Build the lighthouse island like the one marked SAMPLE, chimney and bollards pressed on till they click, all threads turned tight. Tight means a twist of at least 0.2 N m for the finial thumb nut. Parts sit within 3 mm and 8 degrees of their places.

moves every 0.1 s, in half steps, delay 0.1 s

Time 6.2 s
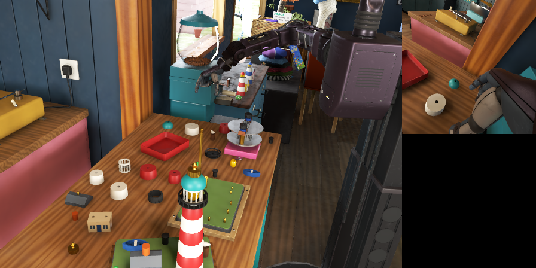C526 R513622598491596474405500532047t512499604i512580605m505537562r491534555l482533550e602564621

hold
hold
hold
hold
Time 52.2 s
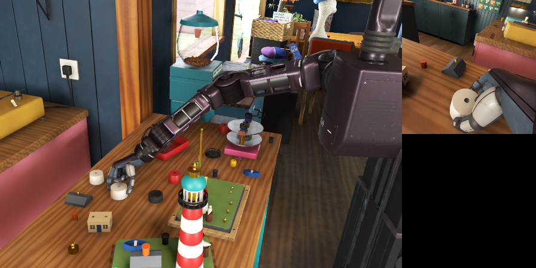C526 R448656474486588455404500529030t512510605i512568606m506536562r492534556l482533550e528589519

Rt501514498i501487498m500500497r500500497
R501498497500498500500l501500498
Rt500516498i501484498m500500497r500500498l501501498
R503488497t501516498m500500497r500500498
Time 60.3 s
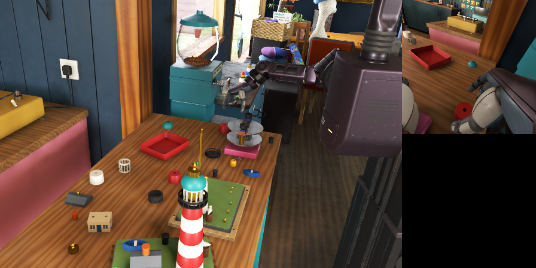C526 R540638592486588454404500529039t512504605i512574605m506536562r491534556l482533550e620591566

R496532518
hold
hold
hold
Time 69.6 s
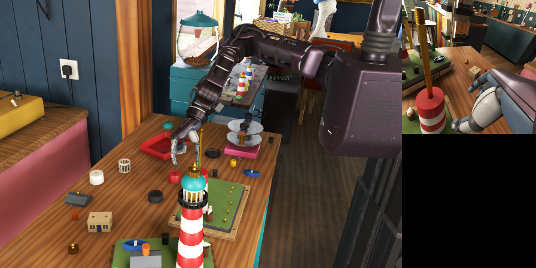C526 R495626469517589457406500465036t513506605i512573605m506537562r492533554l482532549e541559548

R452536570502532499500
R460526561502526499500
R469514545500520500500
R483506523
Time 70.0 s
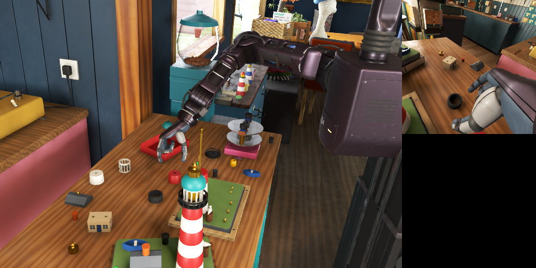C526 R484634484507589454401501486036t513506605i512573605m506537562r492533555l482532550e545565552

hold
R502500499
hold
hold
hold
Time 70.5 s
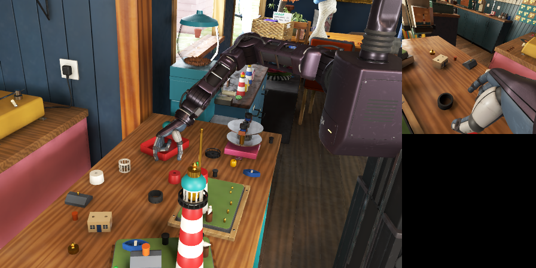C526 R483635486506589454401501489036t513506605i512573605m506537562r492533555l482532550e545565552

B501501500
B507504500
B520511500
B534519500
B543524499
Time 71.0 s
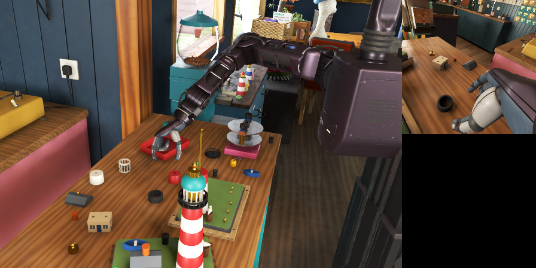C526 R480634485505588454401500489036t513506605i512573605m506537562r492533555l482532550e541566550

B547526499
R500500500500502500500 B547526500
B540522500
B530516500
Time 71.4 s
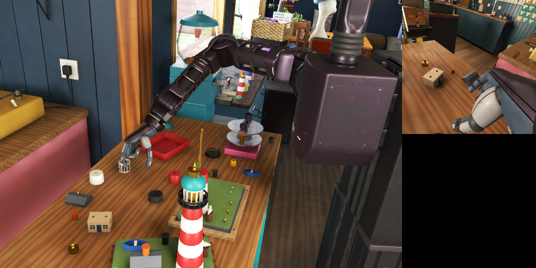C526 R458635474506589454401501490036t513506605i512573605m506537562r492533555l482532550e522566540

B516509500
hold
hold
hold
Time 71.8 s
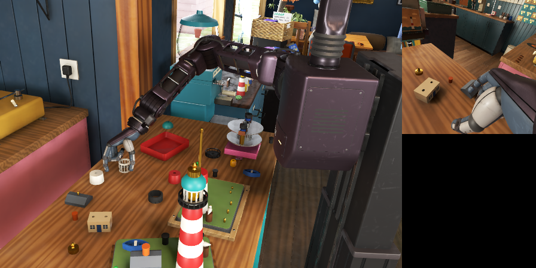C526 R450635469506589454400501490036t513506605i512573605m506537562r492533555l482532550e514566536

hold
hold
hold
hold
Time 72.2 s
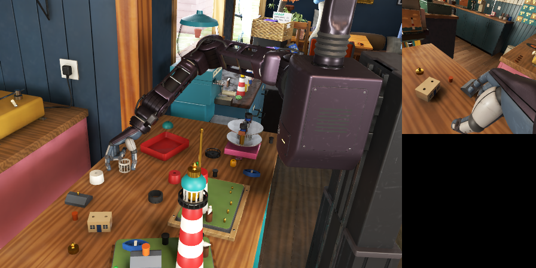C526 R451635470505589454400501490036t513506605i512573605m506537562r492533555l482532550e513566536

hold
hold
hold
R490506514500506500500
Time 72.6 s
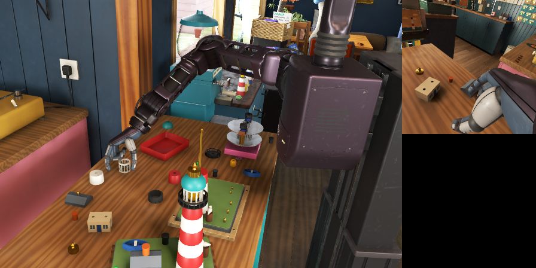C526 R451635470505589454400501490036t513506605i512573605m506537562r492533555l482532550e513566536

R478516533500516500500
R463526557500526500500
R452532576500532500500
R445534585501536502500
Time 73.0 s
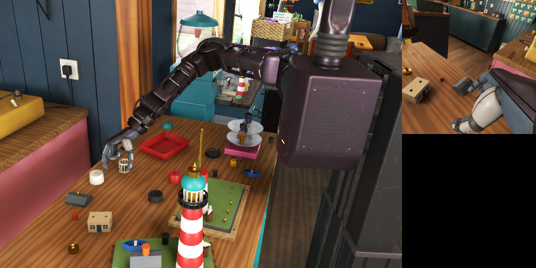C526 R446637476501588453400501500036t513506605i512573605m506537562r492533555l482532550e514568536

R443534585501536502500
R452528570501532502500
R465520552501524504500
R482510527
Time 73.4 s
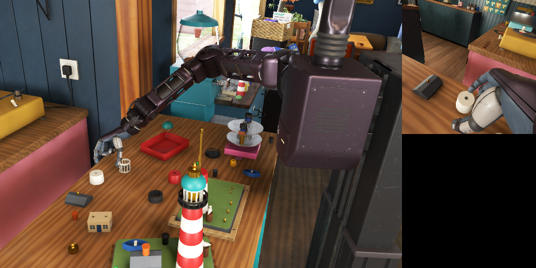C526 R435644492490588454403501523036t513506605i512573605m506537562r492533555l482532550e514574536

R494502508501506502500
hold
R501498497500500500500
hold
